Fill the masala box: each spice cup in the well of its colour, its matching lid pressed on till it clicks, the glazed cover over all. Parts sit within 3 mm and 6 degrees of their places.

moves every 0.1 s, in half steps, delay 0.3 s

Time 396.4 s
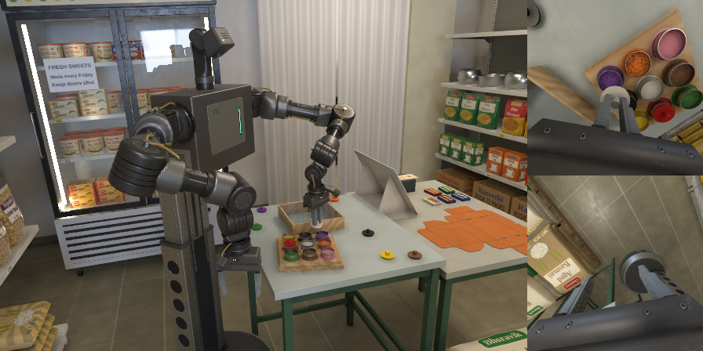C518 R476654469500600500401500513080e431554442 L540670600500600500430500429015e574575643

L479522470
L491524489
L500516500
hold
hold
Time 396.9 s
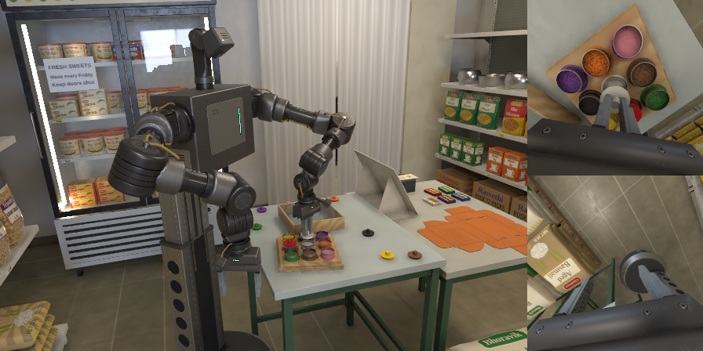C518 R476654469500600500401500513080e431554442 L532674587500600500430500429015e570580627

hold
hold
hold
L500514500
L500526500
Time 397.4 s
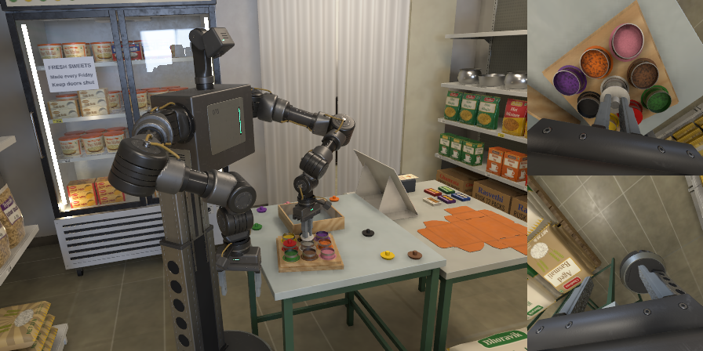C518 R476654469500600500401500513080e431554442 L532674587500600500430500429015e570581627

L498532502
L500528502
L500530500
L500530500
L500528500
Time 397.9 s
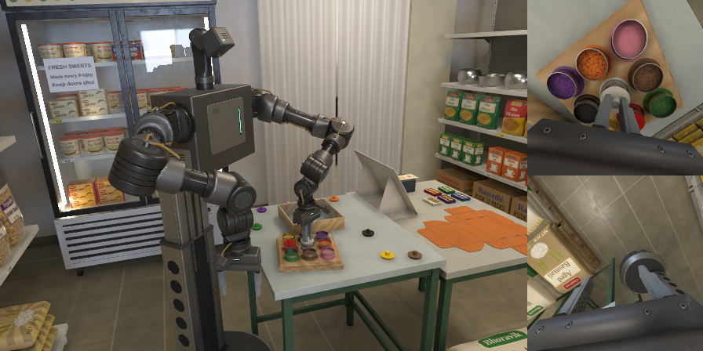C518 R476654469500600500401500513080e431554442 L532680588500600500430500429015e569585628

hold
L500514500e498504496
L498500502
L498498500
L498496500
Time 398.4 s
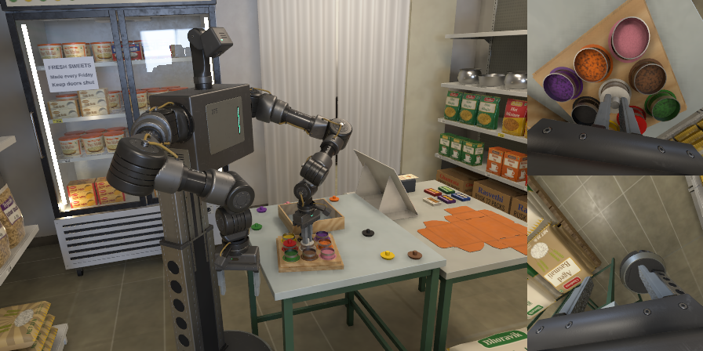C518 R475654470500600500401500513080e431554442 L532681588501600500430500429015e569585628

hold
hold
hold
hold
L500502500
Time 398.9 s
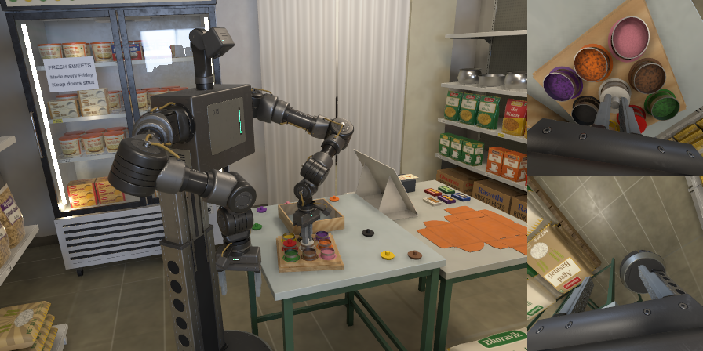C518 R476653470500600500401500513080e431554442 L532681588500600500430500429015e569585628

L500504500500500500513
hold
L500502500
hold
L502498500
